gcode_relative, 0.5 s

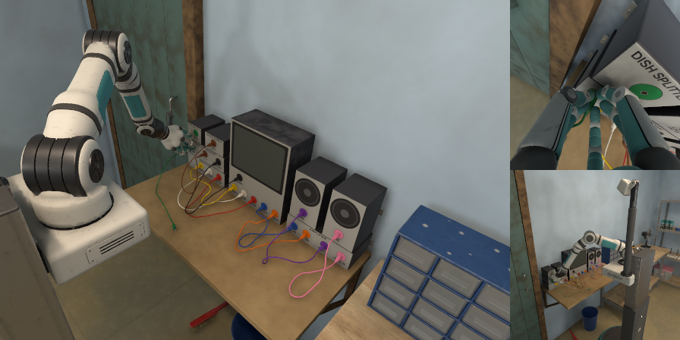R 654 420 131, 76 1 -65, -18 -96 -23, 16, tips 0 -15 147, 17 -6 148, 9 13 147, -10 14 147, -16 -6 147. Base. Camera -96 -623 853, 63 55 -55, 69 -72 7

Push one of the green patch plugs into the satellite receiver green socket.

G91 G1 X-0.4 Y0.0 Z4.4 A0.0 B-7.7 C0.1 S14.6
M100 (index) -2.5 1.6 -1.5
M100 (ring) 1.1 -1.8 -1.6
M100 (little) 0.7 0.6 -1.0
